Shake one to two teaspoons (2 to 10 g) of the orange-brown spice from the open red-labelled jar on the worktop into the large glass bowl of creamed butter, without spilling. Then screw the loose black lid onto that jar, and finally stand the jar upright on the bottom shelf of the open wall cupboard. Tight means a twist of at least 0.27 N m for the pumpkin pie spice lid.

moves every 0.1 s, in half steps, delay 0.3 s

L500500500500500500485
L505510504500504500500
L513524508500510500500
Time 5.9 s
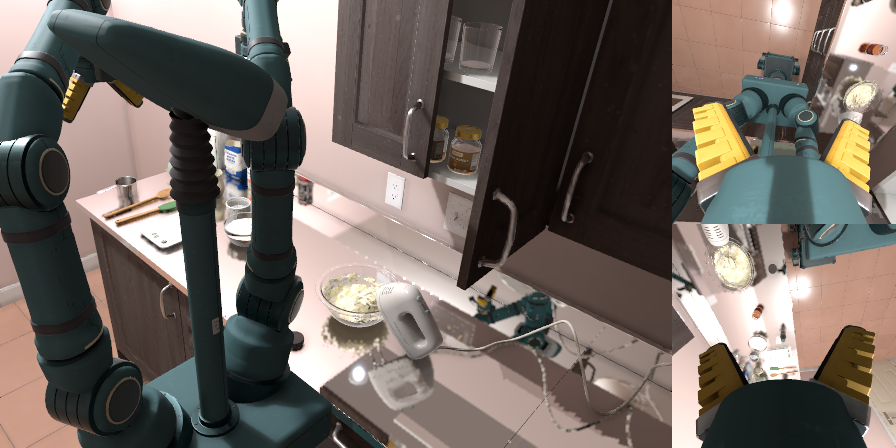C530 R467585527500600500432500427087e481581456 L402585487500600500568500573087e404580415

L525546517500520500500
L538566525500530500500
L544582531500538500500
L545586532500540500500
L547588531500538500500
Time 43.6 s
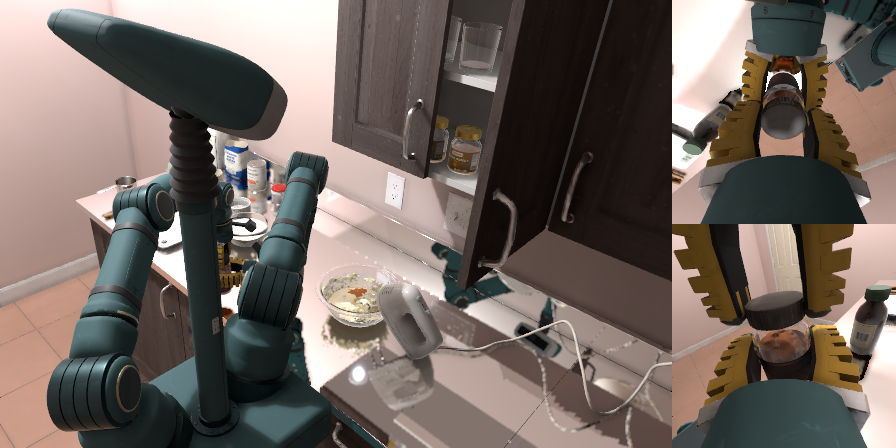C530 R431727568400500498498499600052e490644559 L432715568499600500492500400045e413636491

hold
hold
hold
hold
hold
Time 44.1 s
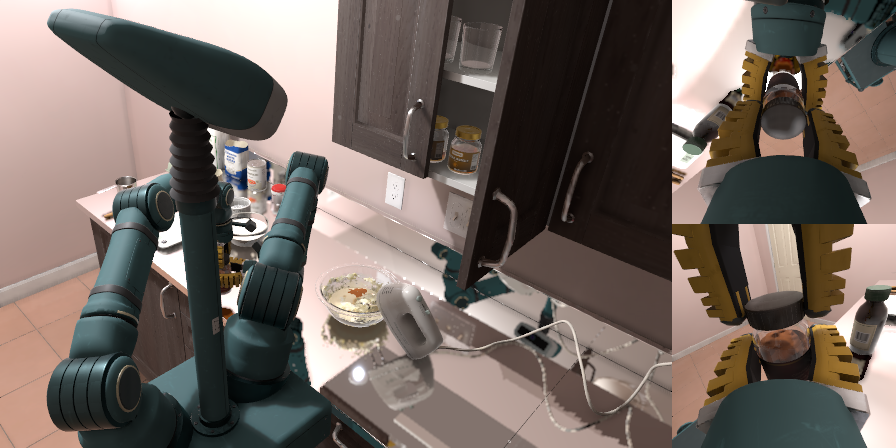C530 R431727568400500498498499600052e490644559 L432715568499600500492500400045e413636491

hold
hold
hold
hold
L500500500500498500526
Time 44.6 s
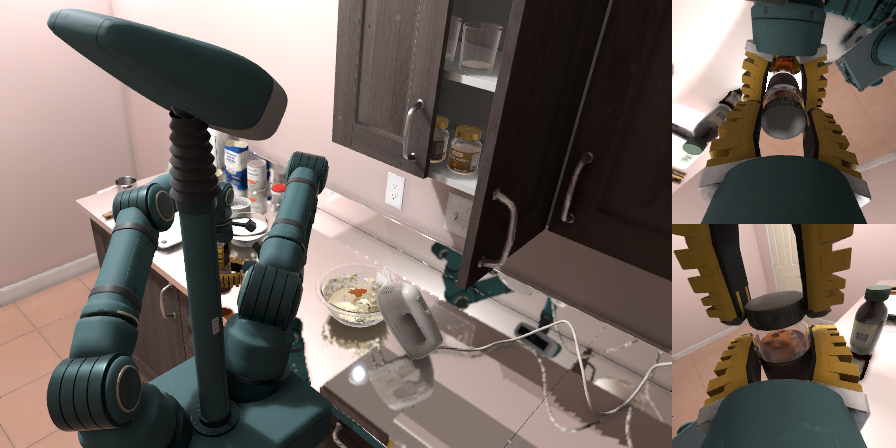C530 R431727568400500498498499600052e490644559 L432715568499600500492500400045e413636491

hold
hold
R500498500500502500500
hold
hold
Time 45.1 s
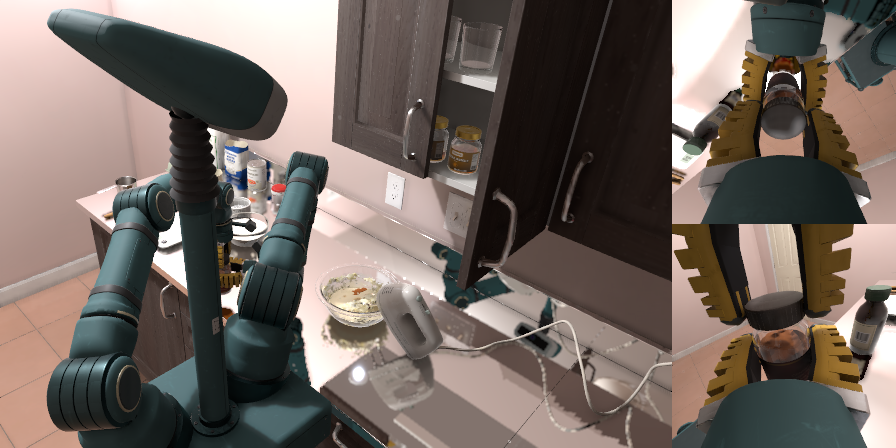C530 R431727568400500499499499600052e490644559 L432715568499600500491500400045e413636491

R500500500 L500490500
L499472498
L497448495
L491422489
R504492499500502500500 L479412475
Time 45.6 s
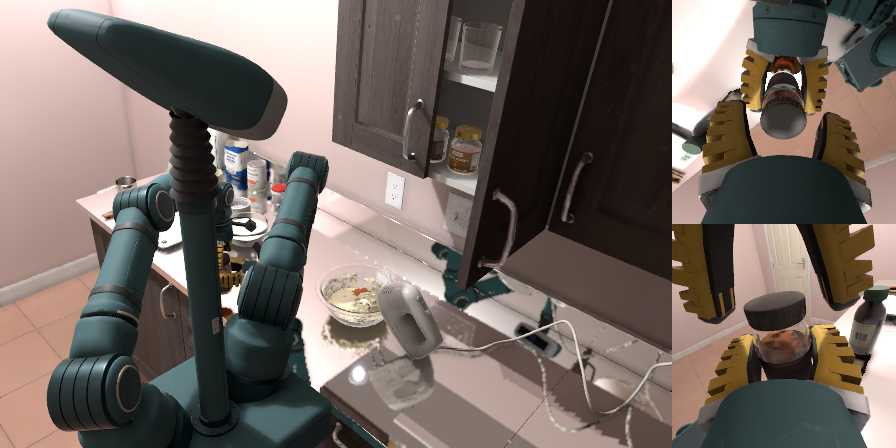C530 R431727568400500499499499600051e490643558 L432714568499600500492500400069e413636491

R515476505500506500500 L460416457
R529454512500512500500 L445438438
R546430520500516500500 L434452429
R559414524500520500500 L431460424500500500500
R564408525500522500500 L429464422
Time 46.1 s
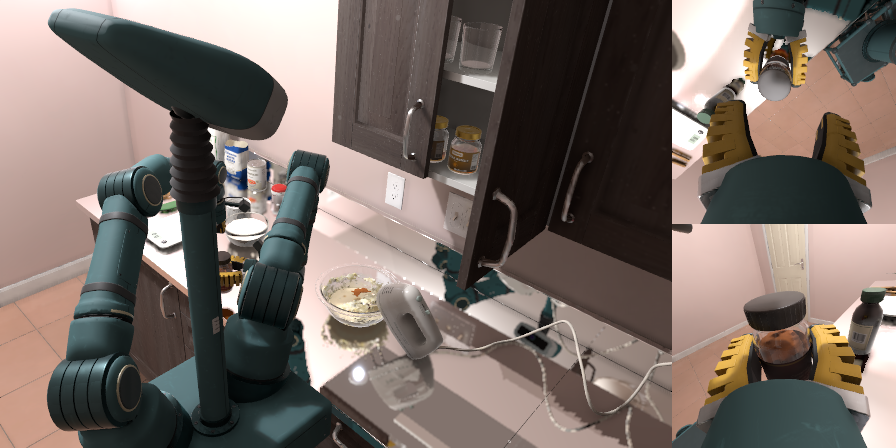C530 R432725568400500501501500600051e491642558 L427696563499600500493500400069e409622484

R564408518500522500500 L429466422
R566410509499520503500 L428466423
R570408502499520503500 L428466423
R569410493501518502500 L432466425
R571410484500516500500 L439470433
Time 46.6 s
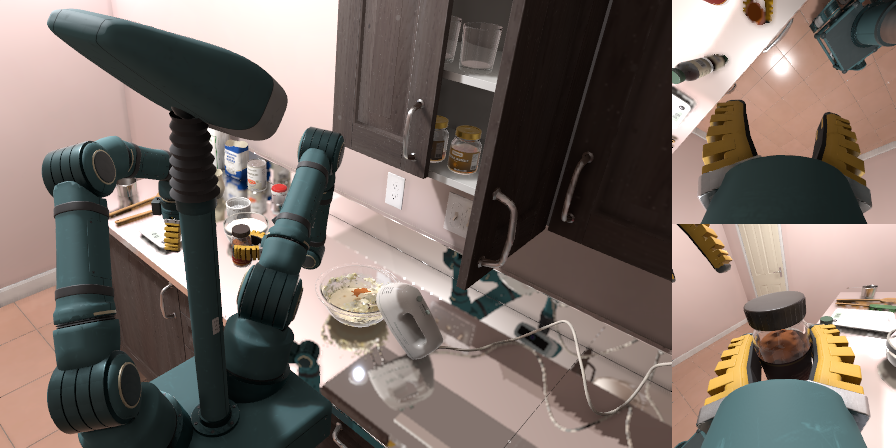C530 R447704574402501519519500598051e499622546 L410685543500600501493501400069e395604466

R570414475500514500500 L453476450
R571416473500512500500 L470486469
R571416470501512502500 L487494487
R571418465501510502500
R571418463500510500500
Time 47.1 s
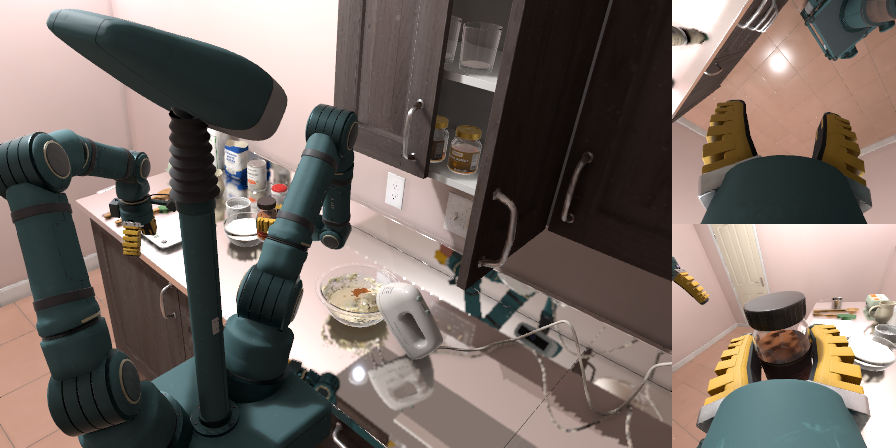C530 R465681571406501534534500594051e504602526 L394678525500600501493501400069e386595448

R571422458500510500500
R571422455500512500500 L500500500
R570426454501514502500
R575428453501518502500
R577432449500522500500
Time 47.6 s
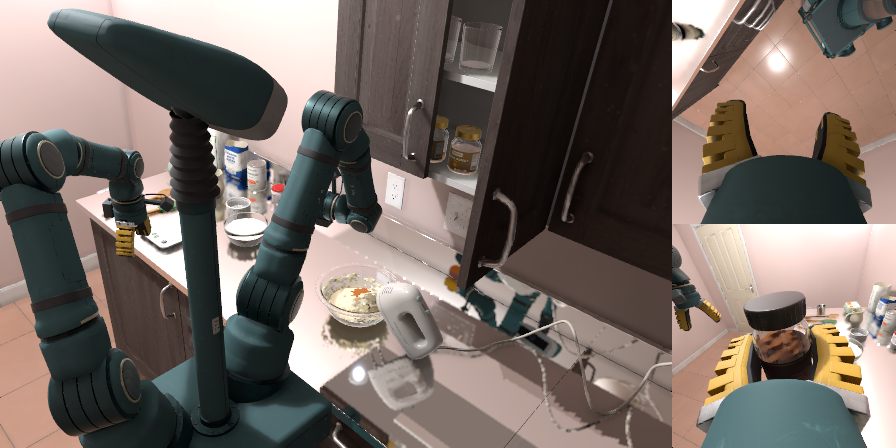C530 R484660562410501544544500590051e504588502 L392677524500600500493500400069e386594446

R576436448500524500500
R576438445501528502500
R577444442501532502500
R577448439500536500500
R571458441500538500500e458494458
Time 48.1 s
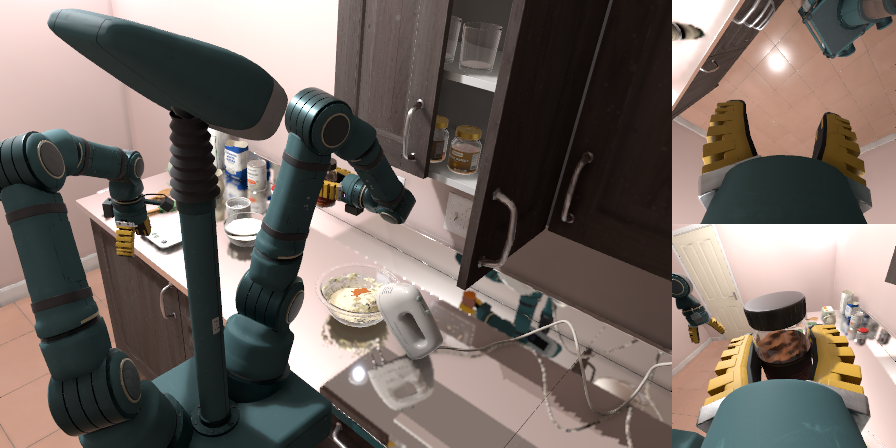C530 R503642549419501559559500581051e497582481 L392677524500600500493500400069e386594446

R566464444500540500500e457496468
R563472447500540500500
R560476449500540500500
R561478450500540500500
R560478453500540500500
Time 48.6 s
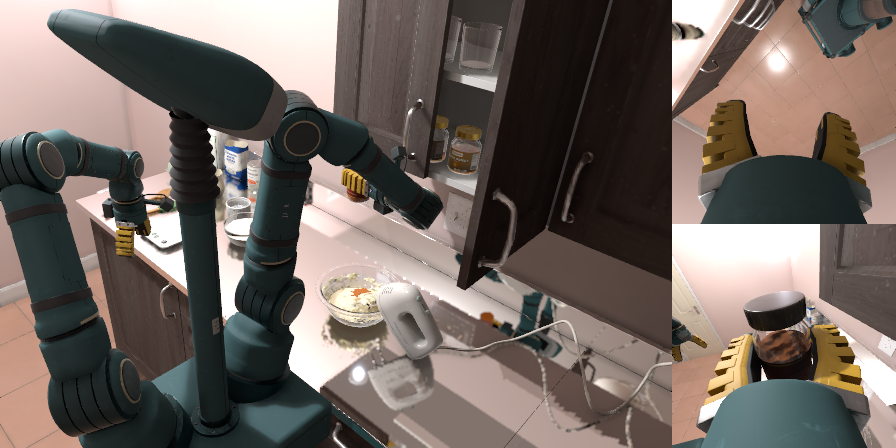C530 R522629534442500581581500558051e487580468 L392677524499600500493500400069e386594446

R561478458500540500500
R560478460500538500500e477498501
R562478464500540500500e480498506
R563478468500540500500e481500508
R563478473500540500500
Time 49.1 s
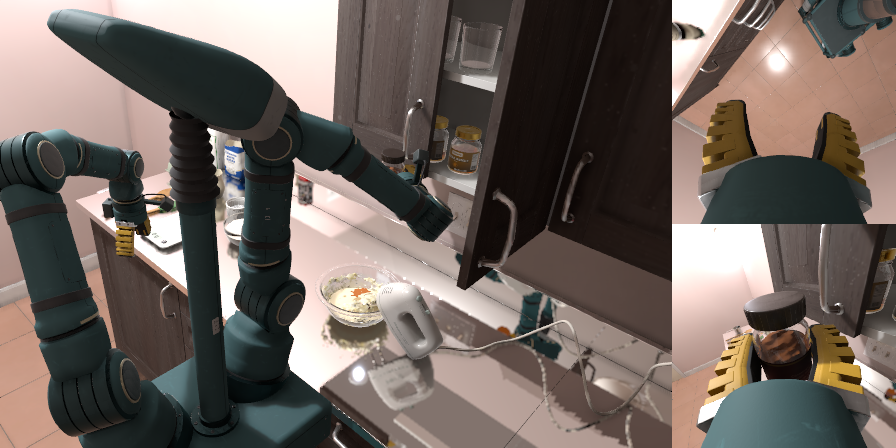C530 R538624521474500597597500526051e479579463 L392677524499600500493500400069e386594446

R564478474500540500500
R565478479500540500500
R566480483500540500500
R568480487500542500500
R568480491500540500500
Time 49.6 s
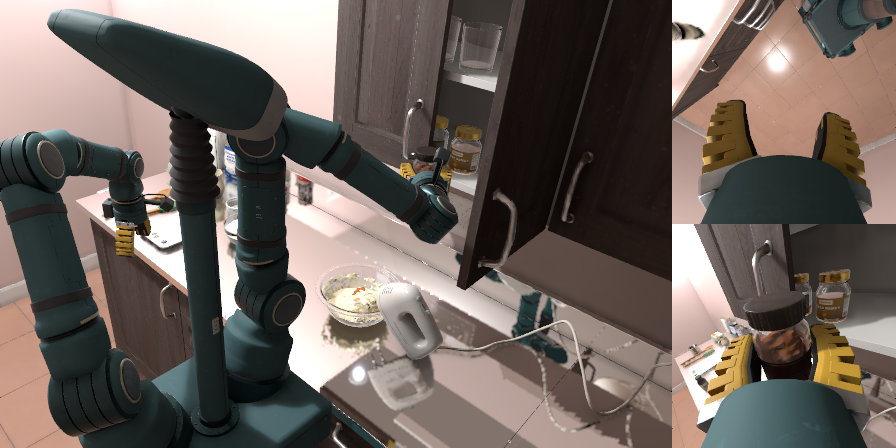C530 R555618513509500600600500491051e475579465 L392677524499600500493500400069e386594446

R569478493500540500500
R572480500500540500500e505498526
R576484514500536500500e518498531
R575490530500528500500e531500532
R565498541500518500500
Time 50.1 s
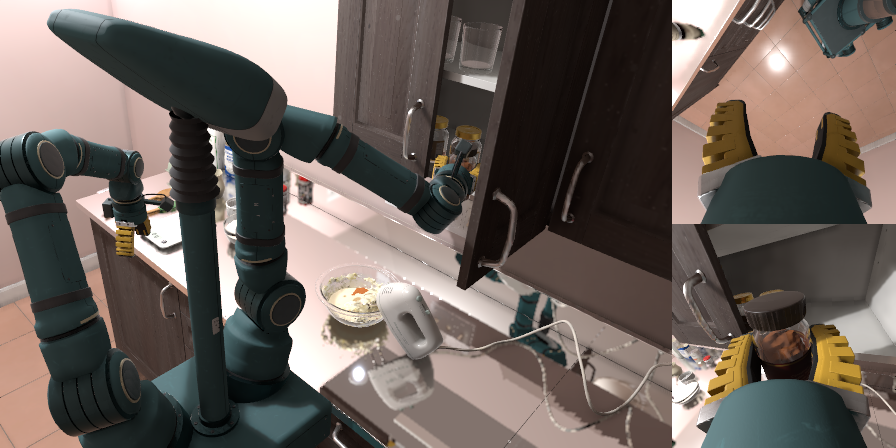C530 R572612510542500591591500458051e474579468 L392677524499600500493500400069e386594446

R556502549
R549502552
R545504554499502498500
R545506557
R541506555
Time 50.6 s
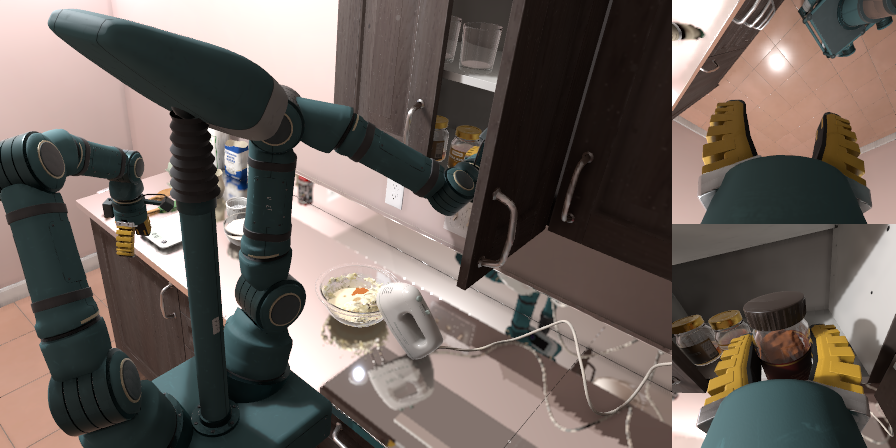C530 R590610517560501580580500440051e482579476 L392677524499600500493500400069e386594446

R535504546
R525502534
hold
R501500504
hold
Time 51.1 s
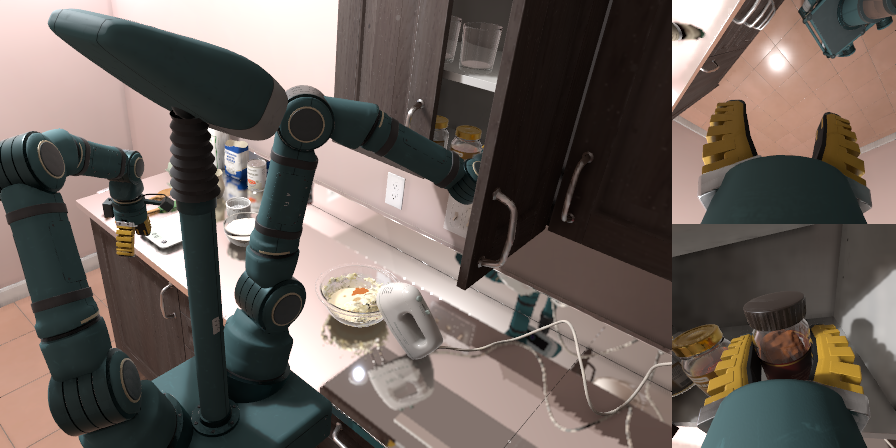C530 R601611530561501579579500439051e492581483 L392677524499600500493500400069e386594446

hold
R501500502
hold
hold
hold
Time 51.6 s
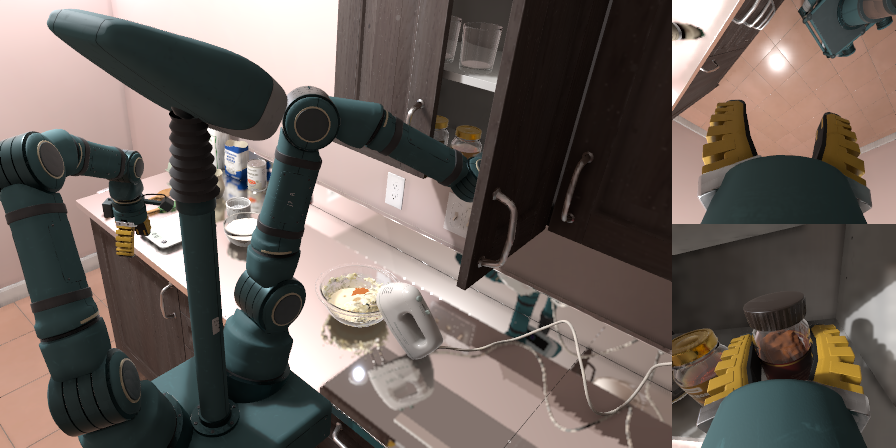C530 R602612532561500579579500439051e494581484 L392677524499600500493500400069e386594446

R499502498
R500506500
R500510500
R500512500
R500512500
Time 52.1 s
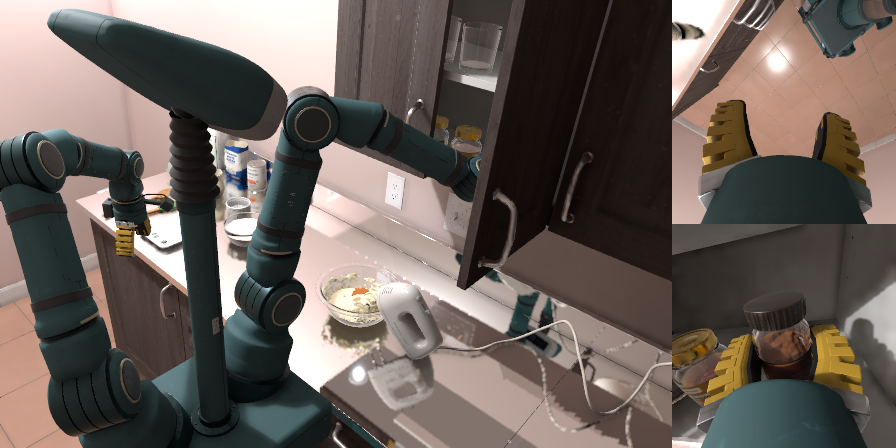C530 R602612532561500579579500439051e494581484 L392677524499600500493500400069e386594446

R500510500
R500510500
R499510498
R500512500
R500512500
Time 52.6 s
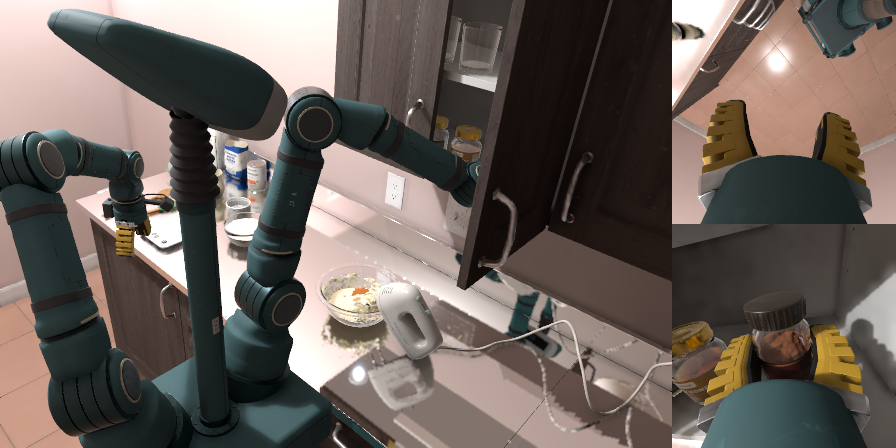C530 R602615532561501579579500439051e495582485 L392677524499600500493500400069e386594446

R500512500
R500500500
hold
hold
hold
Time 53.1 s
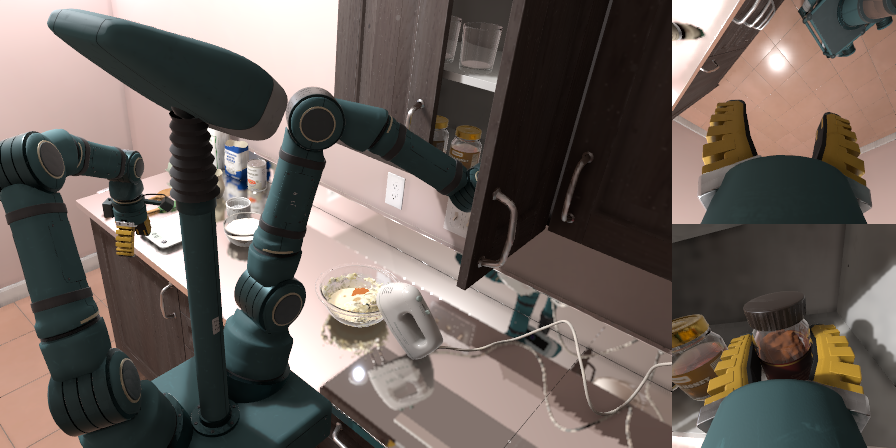C530 R602617532561500579579500439051e496582486 L392677524499600500493500400069e386594446

hold
hold
R500498500
hold
hold
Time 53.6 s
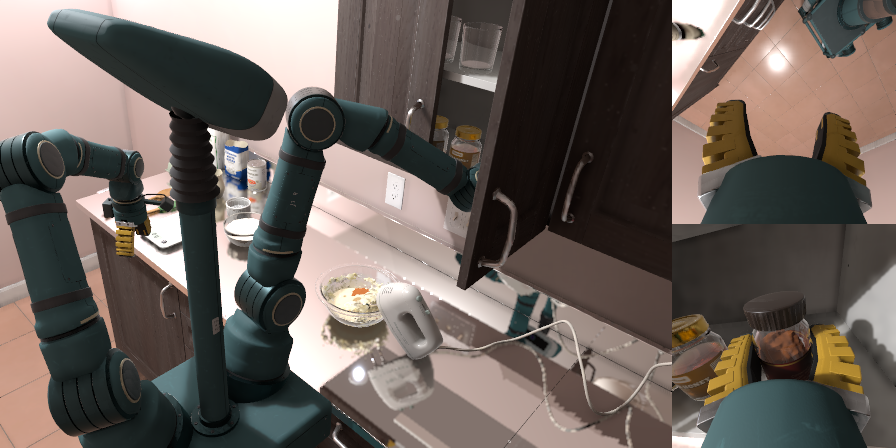C530 R602617532561500579579500439051e496582486 L392677524499600500493500400069e386594446

R500500500500500500523
hold
hold
hold
hold
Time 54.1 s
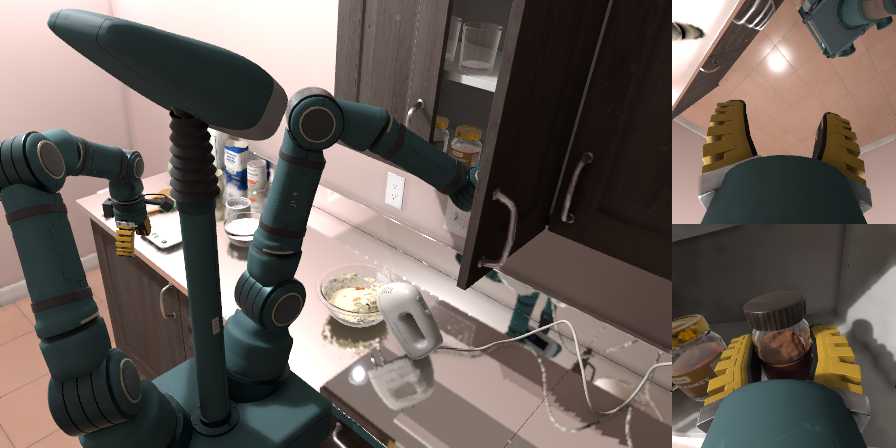C530 R603617532561501579579500439051e496582486 L392677524499600500493500400069e386594446

hold
R495498496
R482498480
R469494460
R450490435
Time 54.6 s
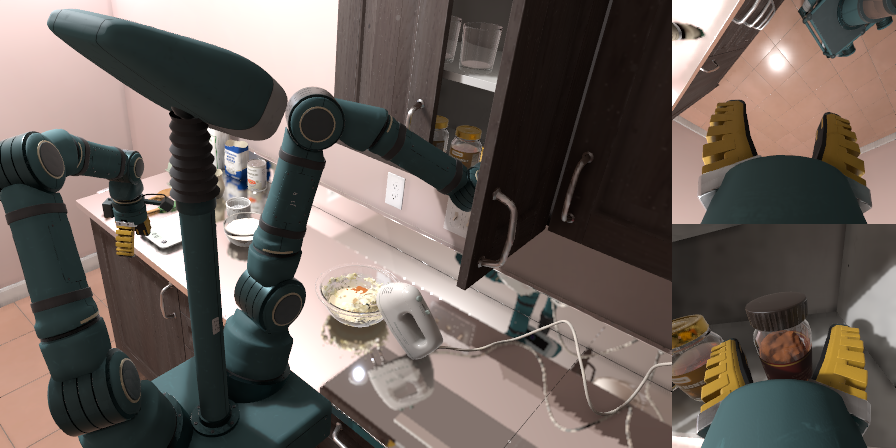C530 R602617532561501579579500439076e496582486 L392677524499600500493500400069e386594446

R436490420
R428490413e430490452
R433492420e433494460
R447494437e446498469
R465496461e465502480
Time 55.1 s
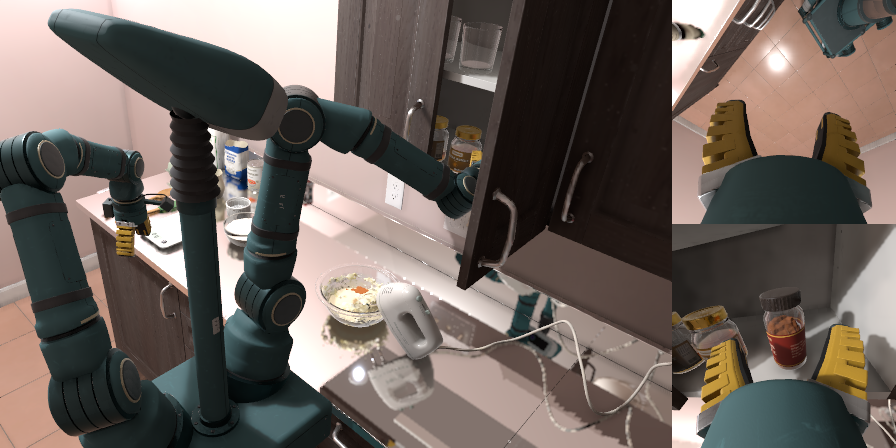C530 R593616520561500579579500439076e486580478 L392677524499600500493500400069e386594446

R482498480
hold
hold
hold
hold
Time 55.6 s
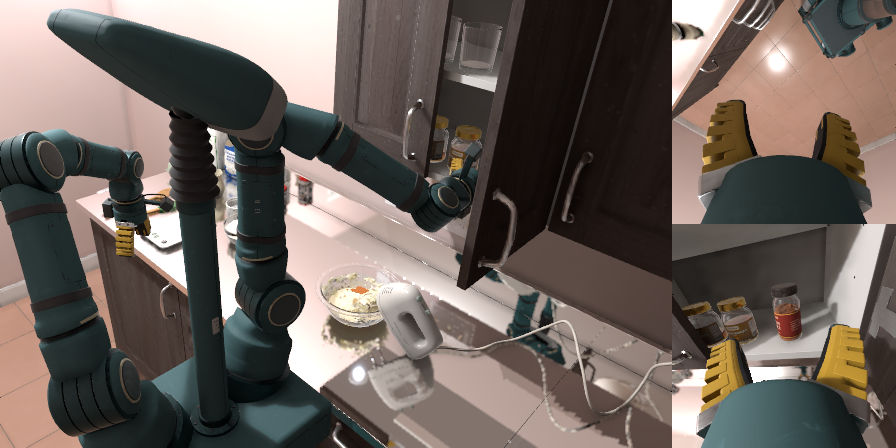C530 R581614506561500579579500439076e474579470 L392677524499600500493500400069e386594446

hold
hold
hold
hold
hold
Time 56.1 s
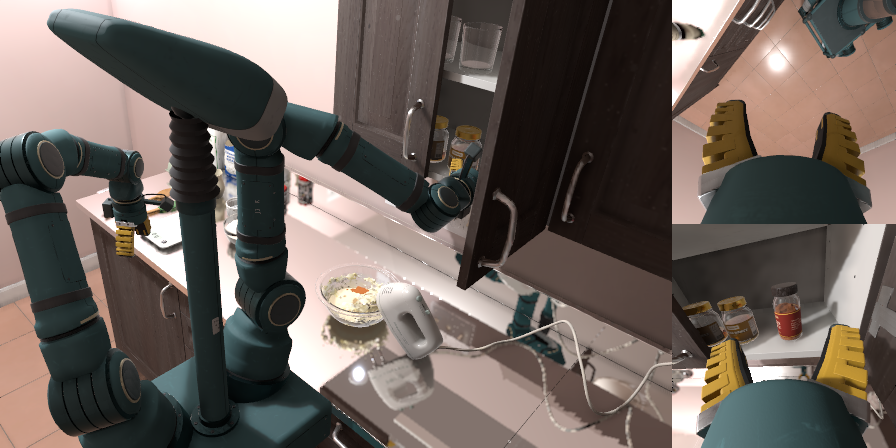C530 R581614506561501579579500439076e474579470 L392677524499600500493500400069e386594446

hold
hold
hold
hold
hold
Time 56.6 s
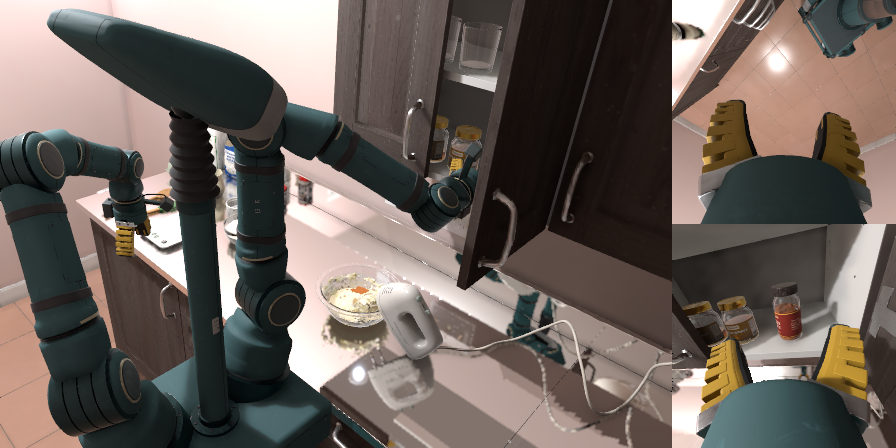C530 R581614506561501579579500439076e474579471 L392677524499600500493500400069e386594446

hold
hold
hold
hold
hold
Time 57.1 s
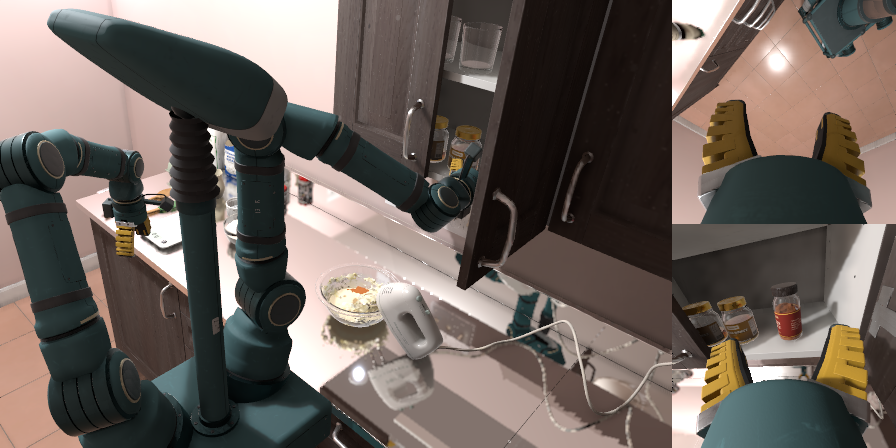C530 R581614506561501579579500439076e474579471 L392677524499600500493500400069e386594446

hold
hold
hold
hold
hold
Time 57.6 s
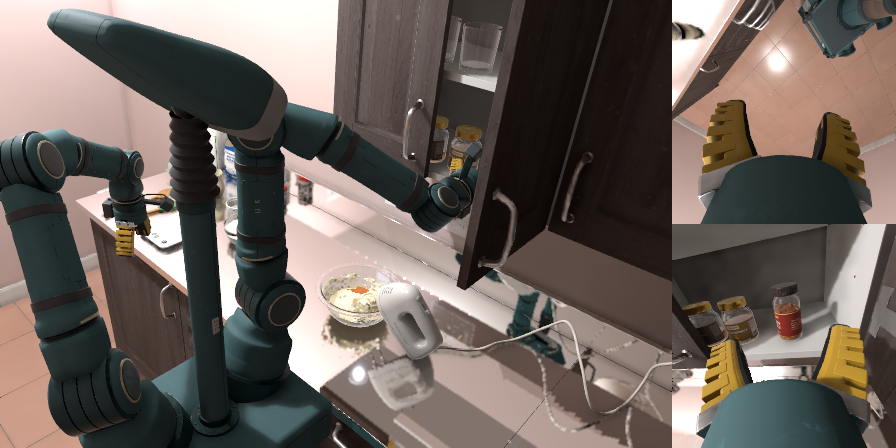C530 R581614506561501579579500439076e474579471 L392677524499600500493500400069e386594446

done
